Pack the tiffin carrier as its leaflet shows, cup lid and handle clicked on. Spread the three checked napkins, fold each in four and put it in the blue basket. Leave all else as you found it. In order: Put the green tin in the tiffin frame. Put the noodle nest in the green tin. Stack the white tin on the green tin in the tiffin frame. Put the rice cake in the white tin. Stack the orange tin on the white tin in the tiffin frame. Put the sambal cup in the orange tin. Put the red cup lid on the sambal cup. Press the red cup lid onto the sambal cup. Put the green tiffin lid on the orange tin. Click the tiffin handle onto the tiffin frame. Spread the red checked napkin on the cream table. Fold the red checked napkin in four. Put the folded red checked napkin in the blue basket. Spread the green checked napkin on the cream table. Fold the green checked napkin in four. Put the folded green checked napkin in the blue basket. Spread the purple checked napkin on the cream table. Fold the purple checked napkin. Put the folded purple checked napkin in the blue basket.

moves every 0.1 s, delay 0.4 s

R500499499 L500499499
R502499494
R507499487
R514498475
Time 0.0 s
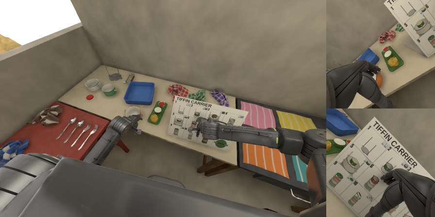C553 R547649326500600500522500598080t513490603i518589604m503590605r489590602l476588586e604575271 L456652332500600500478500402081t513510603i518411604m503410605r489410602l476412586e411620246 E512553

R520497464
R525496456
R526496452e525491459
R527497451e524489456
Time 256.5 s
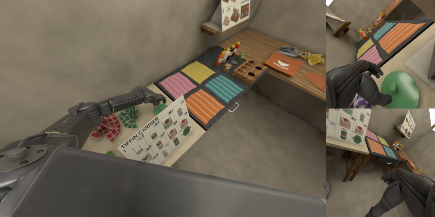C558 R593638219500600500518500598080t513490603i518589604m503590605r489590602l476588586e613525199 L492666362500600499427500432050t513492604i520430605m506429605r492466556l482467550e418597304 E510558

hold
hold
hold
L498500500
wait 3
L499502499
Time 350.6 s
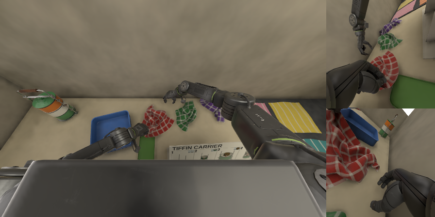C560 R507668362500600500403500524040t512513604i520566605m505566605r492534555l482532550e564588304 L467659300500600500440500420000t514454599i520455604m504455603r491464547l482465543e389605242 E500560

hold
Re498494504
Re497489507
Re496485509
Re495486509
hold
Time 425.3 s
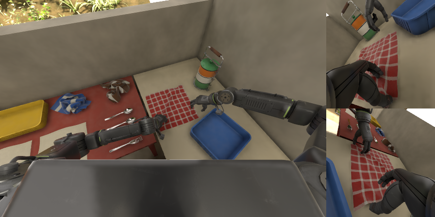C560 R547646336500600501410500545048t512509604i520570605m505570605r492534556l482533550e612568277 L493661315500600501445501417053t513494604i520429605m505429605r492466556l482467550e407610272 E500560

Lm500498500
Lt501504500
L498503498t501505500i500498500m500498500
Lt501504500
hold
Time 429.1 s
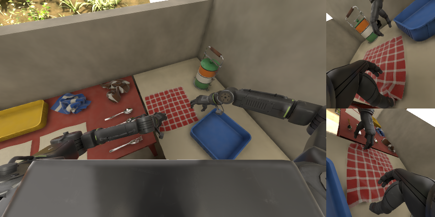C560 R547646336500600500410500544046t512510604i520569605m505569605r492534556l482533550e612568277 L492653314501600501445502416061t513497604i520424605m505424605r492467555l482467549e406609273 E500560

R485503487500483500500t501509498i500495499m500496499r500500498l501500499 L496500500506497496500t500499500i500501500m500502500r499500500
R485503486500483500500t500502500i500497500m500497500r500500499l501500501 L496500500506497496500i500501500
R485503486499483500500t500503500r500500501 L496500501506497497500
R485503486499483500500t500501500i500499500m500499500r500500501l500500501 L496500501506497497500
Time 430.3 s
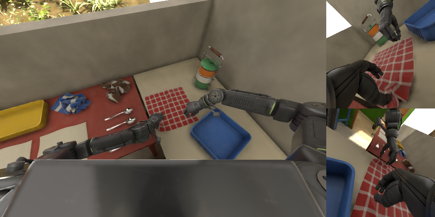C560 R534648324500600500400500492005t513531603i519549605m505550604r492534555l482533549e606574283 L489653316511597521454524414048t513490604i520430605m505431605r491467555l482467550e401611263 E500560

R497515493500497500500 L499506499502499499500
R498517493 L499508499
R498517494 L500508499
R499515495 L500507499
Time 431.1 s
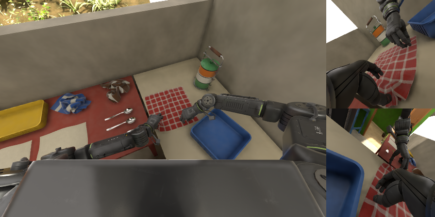C560 R530657319500600500402500478013t512526605i520553605m505552605r492534555l482533550e602578285 L488656317514595528458531415048t513490604i520430605m505431605r491467555l482467550e401612259 E500560

L499500499
hold
hold
R500501499 L500501500
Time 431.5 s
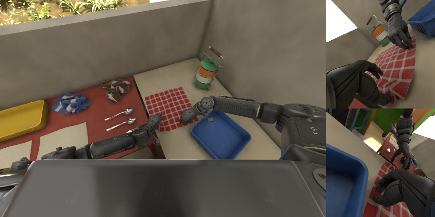C560 R530659318500600500402500478013t512526605i520553605m505552605r492534555l482533550e601579285 L488657317514595528458531415048t513490604i520430605m505431605r491467555l482467550e401612259 E500560

R500503499 L500503500
R500504499 L500505499
R500504499 L500505499
R500503499 L500504499
R499502499 L500503499
R500503499
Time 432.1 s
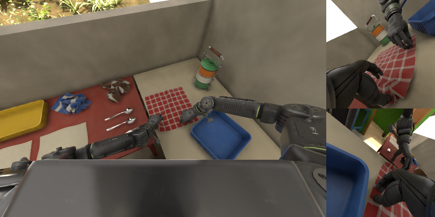C560 R530660318500600500402500478013t512526605i520553605m505552605r492534555l482533550e601580285 L488658317513595528458531415048t513490604i520430605m505431605r491467555l482467550e402612259 E500560

R500502500t501500500 Lt500502501
Lt501502501
Lt501503501
R501502500 L499502500
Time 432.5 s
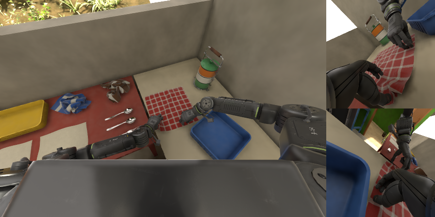C560 R530661319500600500402500478014t512526605i520552605m505552605r492534555l482533550e601580286 L488659317513595528458531415046t512489604i520430605m505431605r491467555l482467550e402612259 E500560

R503502500i499500500
R505501501 Lt501504500
R506502501t501499500 L500502500
R506502502
R506501501 Lt501504500
R507502501t500497500 Lt501505500
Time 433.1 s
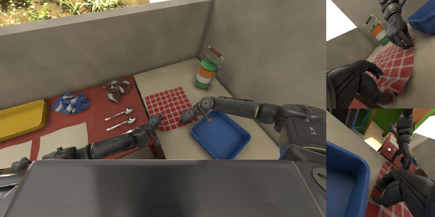C560 R530661319500600500402500478013t512527604i520553605m505552605r492534555l482533550e601580285 L488658317513595527458530414046t513489605i520430605m505431605r491467555l482467550e402612259 E500560

R507502501i501500500
R507501501
R506502501 L500501499
R506502501 L500502499t500505500
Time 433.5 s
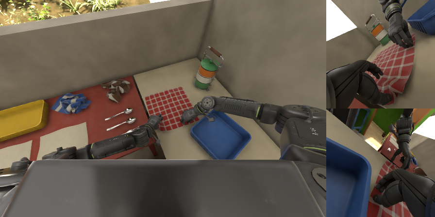C560 R532661319500600500402500478013t513527604i519553605m505552605r492534555l482533550e602580285 L488658317513595527458530415047t513490604i520430605m505431605r491467555l482467550e402612259 E500560

R507502501
R507502501t500503499i499498499m500498499
R507502501t500509498i499495499m500495498r500500498l500500498
R506502501t501514496i499493498m500493497l501500498
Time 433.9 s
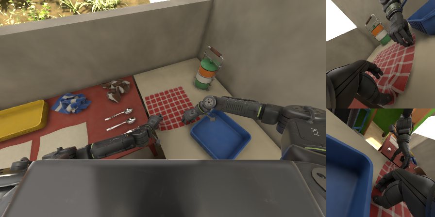C560 R534661320499600500402499478014t513525604i520553605m505552605r492534555l482533550e602580284 L488658317513595527458531415047t513490604i520430605m505431605r491467555l482467550e402612259 E500560

Rt501515495i499492498m500493497r500500497
Rt501508498i499495499m500496499l501501498 Lt501505500
Rt499488504i501506502m500507503r500500502l500500501
Ri501508502r500500502 Lt501506500
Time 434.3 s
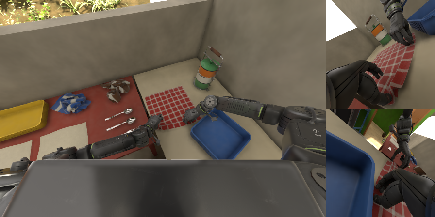C560 R536661321499600500402499478006t513530603i520550604m505549604r492534555l482533549e603580283 L488658317513595527458531415047t513490604i520430605m505431605r491467555l482467550e402612259 E500560

Ri501509502
R500501499i501508502r500500501l500500501
Rt500494501i501507502l500500501
Rt499492501i501509501m500504500
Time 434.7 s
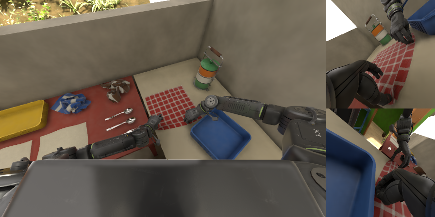C560 R537661321500600500402500478002t513534603i519548604m505549604r492534554l482533548e603580283 L488658317513595527458531415047t513490604i520430605m505431605r491467555l482467550e402612259 E500560

R500499499t499485501i501516501m500510501 L499499499
R500496499t500479500i500523499m500515500 L499496499
R500491499t500477499i500523498m500513500 L500491499
R499486499t500488499i500511499m500507500 L500486499
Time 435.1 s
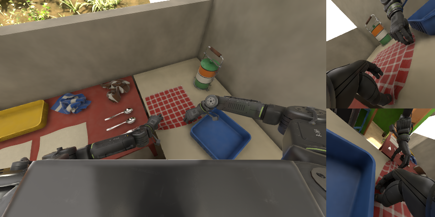C560 R537661321500600500402500478011t513528604i520551605m505552605r492534555l482533550e603579283 L488658317513595527458531415048t513491604i520430605m505431605r491467555l482467550e402612259 E500560

R500482498t500499500i500497501 L500483499t499497500
R500482498t500505501i500492501 L499483499t499496500
R500485499t500505501 L499485499t499496500
R499489499 L499488499t500497500
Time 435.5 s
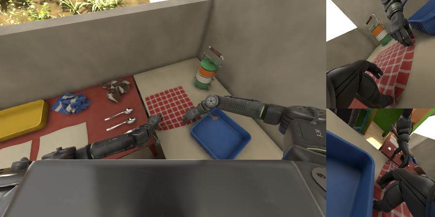C560 R537659320500600500402500478051t513507604i520575604m505567605r492534555l482533550e604578283 L488657317513595527458531415053t513496604i520430605m505431605r491467555l482467550e401612259 E500560

R499493500t500502500i500499500
Ri500499500
hold
R500499499
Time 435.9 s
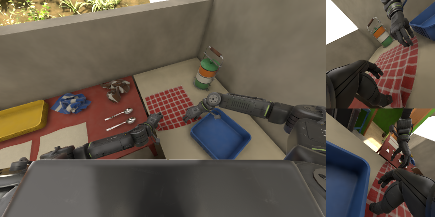C560 R537654320500600500402500478046t512510605i520569605m505568606r492534555l482533550e605576282 L488651317513595528458531415049t513492604i520430605m505431605r491467555l482467550e400611260 E500560

hold
hold
R500497499 L500497499
R500490499e499490501 L500490499e500490502
R499481499e499481502 L500481499e500481502
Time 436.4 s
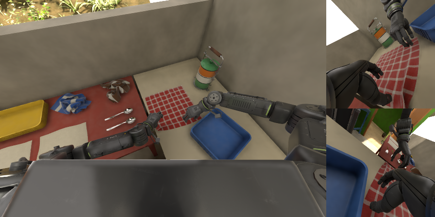C560 R537652320500600500402500478044t513511605i520568605m505568606r492534555l482533550e606576282 L488650317514595528458531415048t513491604i520430605m505431605r491467555l482467550e400611260 E500560

R499475499e499474502 L500475499e500474502
R499475499e499474501 L500475499e500473501
R500480499e499480501 L500480499e500479500
R500488499
hold
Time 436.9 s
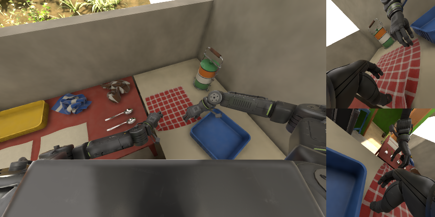C560 R537652320500600500402500478044t513511605i520568605m505568606r492534555l482533550e606574282 L488650317513595528458531415048t513491604i520430605m505431605r491467555l482467550e400609260 E500560

hold
hold
R500500502500503500500 L498500501500499500500
R500501506500507500500 L497501502499497500500t500492500i500504500m500504500r500499499
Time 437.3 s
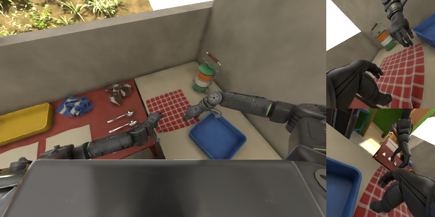C560 R537653321500600500402500478044t513511605i520568605m505568606r492534555l482533550e606575282 L488650317514595528458531415048t513491604i520430605m505431605r491467555l482467550e400611261 E500560

R501503511500512500500 L497503505497494500500t500498500i500502500m500501500r501500500
R502504516500516500500 L496505507496492500500t500491500i500504500m500504500
R502505518500519500500 L496506508496490500500t500502500i500500499m500499500r500500501
R502505520501520500500 L495506509496490500500i500499500
R502504520501520500500 L495506508496490501500i500499500
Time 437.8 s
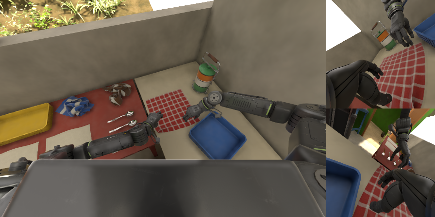C560 R537653322500600500402500482044t513511605i520568605m505568606r492534555l482533550e606575282 L488650317513595527460530414043t513488604i520432605m505433605r491466555l482467550e401611261 E500560

R502504520501520500500 L495506509496490501500
R502504519501520500500 L495505509496490501500
R502505519500520500500 L495506509496490500500
R502505519500520500500e496499505 L495506509496489500500
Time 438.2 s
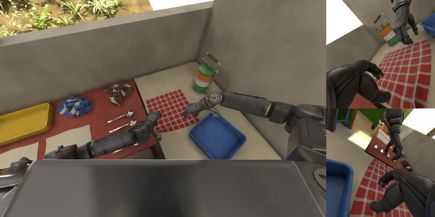C560 R537655328500600500400500504044t513511605i520568605m505568606r492534555l482533550e605576282 L486653320510597524469526408043t513488605i520432605m505433605r492466556l482467550e404613261 E500560

R502505519501520500500e496498506 L495506509496489500500
R502504519501520500500e496498506 L495506509496490501500
R502504520501520500500e495500507 L495505508496490501500
R502505519500520500500e494501507 L495505509496490501500
